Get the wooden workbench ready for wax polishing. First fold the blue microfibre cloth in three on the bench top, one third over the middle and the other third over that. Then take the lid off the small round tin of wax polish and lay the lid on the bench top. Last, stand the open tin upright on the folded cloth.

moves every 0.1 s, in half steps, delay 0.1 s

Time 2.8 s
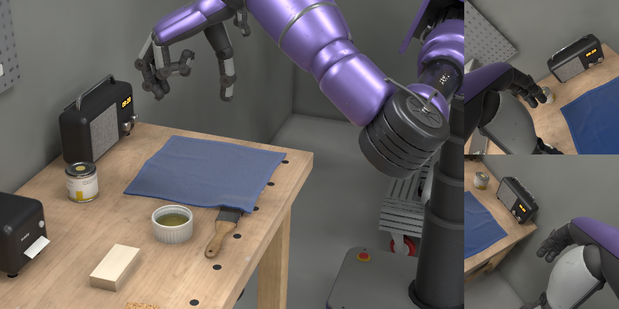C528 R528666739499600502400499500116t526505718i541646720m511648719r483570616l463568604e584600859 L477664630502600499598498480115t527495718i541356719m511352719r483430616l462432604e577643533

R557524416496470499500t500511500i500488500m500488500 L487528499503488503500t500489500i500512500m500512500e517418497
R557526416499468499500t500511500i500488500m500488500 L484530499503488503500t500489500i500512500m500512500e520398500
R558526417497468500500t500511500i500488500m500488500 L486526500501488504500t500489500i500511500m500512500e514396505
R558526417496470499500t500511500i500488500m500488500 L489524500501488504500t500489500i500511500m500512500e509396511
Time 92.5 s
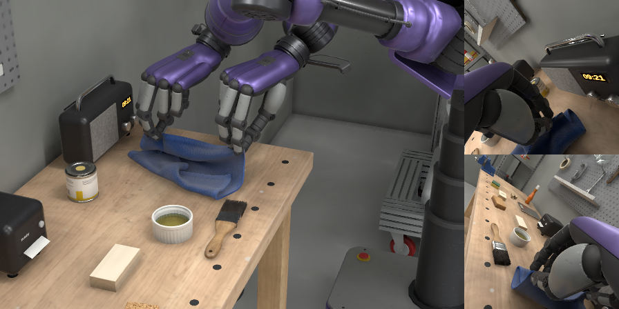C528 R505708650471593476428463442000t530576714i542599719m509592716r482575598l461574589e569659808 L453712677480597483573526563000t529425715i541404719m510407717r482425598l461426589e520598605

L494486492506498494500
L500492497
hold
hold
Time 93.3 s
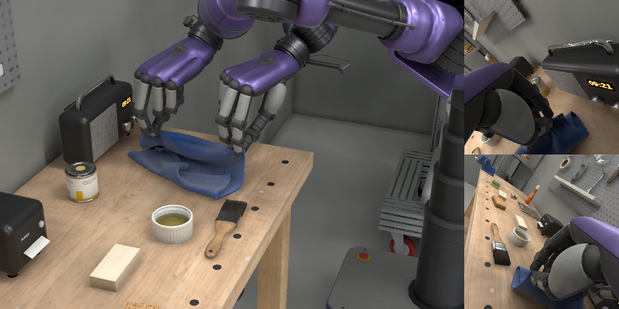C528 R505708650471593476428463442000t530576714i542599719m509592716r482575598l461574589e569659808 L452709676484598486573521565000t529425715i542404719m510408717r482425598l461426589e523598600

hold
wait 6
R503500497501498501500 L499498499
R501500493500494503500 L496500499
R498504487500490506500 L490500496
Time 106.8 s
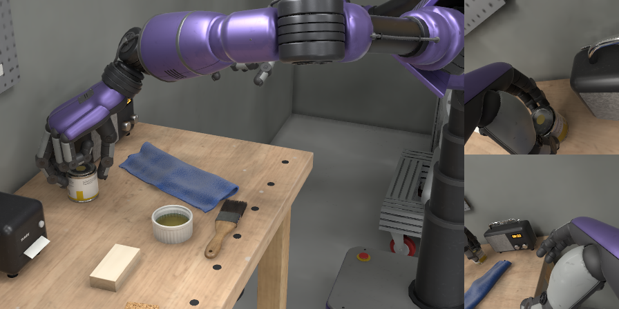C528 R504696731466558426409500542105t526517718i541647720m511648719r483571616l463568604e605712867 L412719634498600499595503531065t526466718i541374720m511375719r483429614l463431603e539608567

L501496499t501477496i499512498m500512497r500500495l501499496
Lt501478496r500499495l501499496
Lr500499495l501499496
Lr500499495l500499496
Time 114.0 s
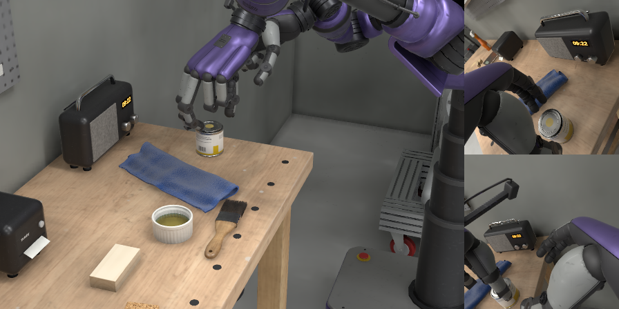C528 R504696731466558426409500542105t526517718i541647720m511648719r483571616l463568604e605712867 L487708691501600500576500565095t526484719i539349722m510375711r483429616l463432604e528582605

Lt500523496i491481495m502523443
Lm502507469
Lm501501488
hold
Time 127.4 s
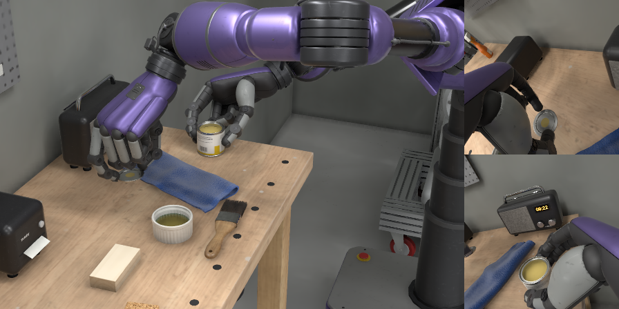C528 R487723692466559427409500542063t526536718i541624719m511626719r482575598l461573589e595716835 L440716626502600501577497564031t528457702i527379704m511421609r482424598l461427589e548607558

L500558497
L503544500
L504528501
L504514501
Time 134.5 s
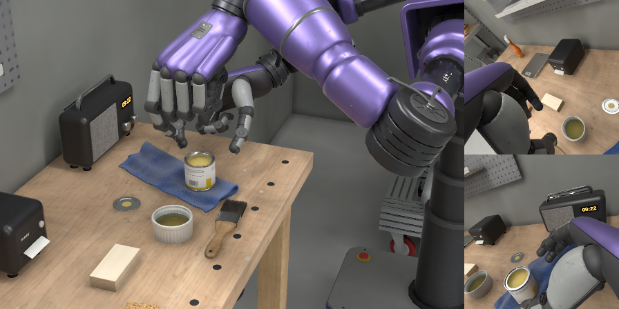C528 R486709662476559423404499529110t527514718i542650719m511650720r483571616l463568604e574681820 L477669598500600500576500565037t527462709i526374710m511424630r483430616l463431605e579641532

R525444583e504470593
R525446580e507468590
R524448573e510468585
R518462556e510476565
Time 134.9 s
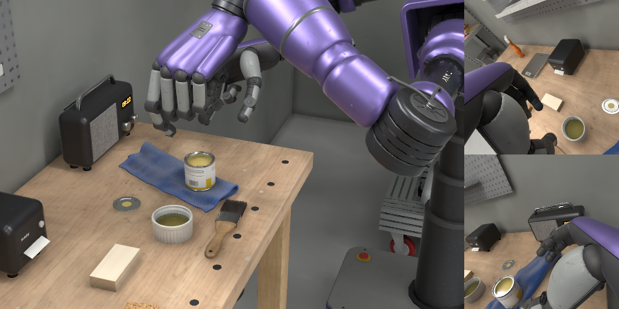C528 R492697680476558423404499529110t527514718i542650719m511650720r483571616l463568604e575675838 L477669598500600500576500565037t527462709i526374710m511424630r483430616l463431605e579641532

R512476534e508484544
R507490513
hold
hold
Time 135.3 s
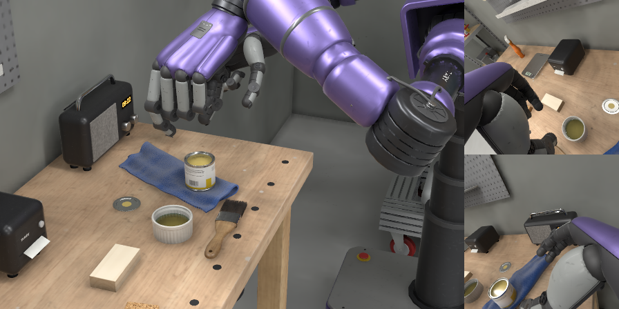C528 R494693687477559422404500528110t527514718i542650719m511650720r483571616l463568604e576672847 L477669598500600500576500565037t527462709i526374710m511424630r483430616l463431605e579641532

hold
R503498500
hold
hold
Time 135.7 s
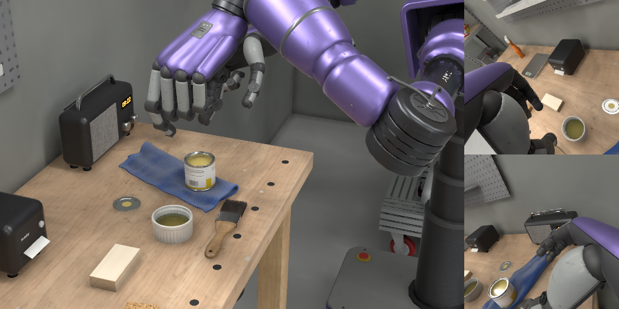C528 R494693687478559423404500528110t527514718i542650719m511650720r483571616l463568604e576671847 L477669598500600500576500565037t527462709i526374710m511424630r483430616l463431605e579641532

hold
hold
hold
hold
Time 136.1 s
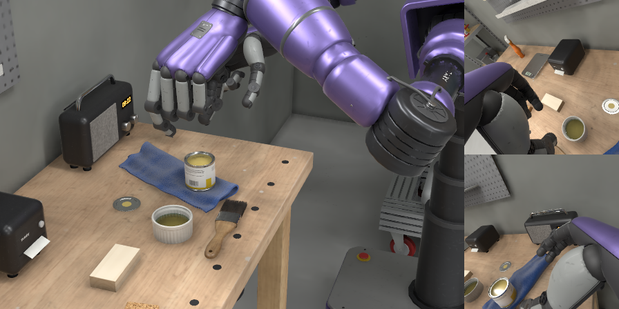C528 R494693687478559423404500528110t527514718i542650719m511650720r483571616l463568604e576671847 L477669598500600500576500565037t527462709i526374710m511424630r483430616l463431605e579641532

done
